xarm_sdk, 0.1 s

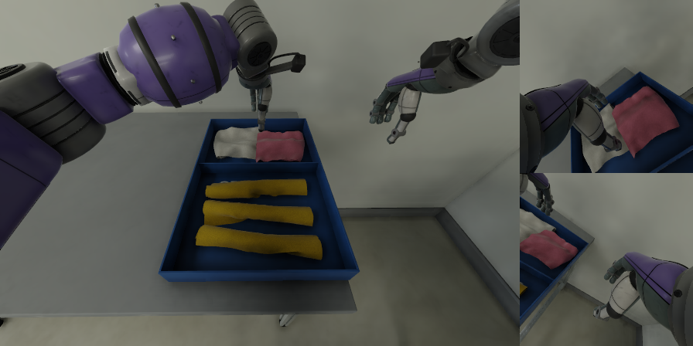R 537 -268 1022, 0 0 -100, 100 0 0, 60, tips 15 10 124, 21 84 125, 4 84 125, -12 85 122. L 643 -7 988, 1 0 -100, -100 8 -1, 77, tips 15 -1 125, 21 -92 125, 4 -93 125, -13 -93 122. Base. Head 0 46. Camera 187 0 1240, 70 0 -72, 0 -100 0
right.set_servo_cartesian([537.2, -267.9, 1021.7, -179.8, -0.3, 89.9])
right.set_gripper_position(527)
right.move_thumb(15.3, 9.7, 124.0)
right.move_index(20.8, 84.4, 125.1)
right.move_middle(4.5, 84.2, 125.2)
right.move_ring(-12.4, 85.1, 122.0)
left.set_servo_cartesian([642.8, -7.3, 987.8, -179.3, -0.1, -94.4])
left.set_gripper_position(678)
left.move_thumb(15.0, -0.9, 124.6)
left.move_index(20.7, -92.2, 125.3)
left.move_middle(4.2, -92.5, 124.9)
left.move_ring(-12.6, -92.6, 121.7)
base.move(0.0, 0.0, 0.0)
head.move(0.0, 45.8)

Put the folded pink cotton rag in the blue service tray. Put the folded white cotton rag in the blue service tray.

right.set_servo_cartesian([537.1, -267.8, 1022.1, -179.9, -0.2, 89.9])
right.set_gripper_position(528)
right.move_thumb(15.3, 9.5, 124.0)
right.move_index(21.5, 84.4, 125.1)
right.move_middle(4.4, 84.0, 125.2)
right.move_ring(-12.5, 84.9, 122.0)
left.set_servo_cartesian([629.7, 18.7, 999.8, -179.6, -0.1, -94.4])
left.set_gripper_position(677)
left.move_index(20.6, -92.0, 125.5)
left.move_middle(4.2, -93.0, 125.1)
left.move_ring(-12.5, -91.9, 121.9)
base.move(-0.1, 0.1, 0.0)
head.move(0.0, 45.7)
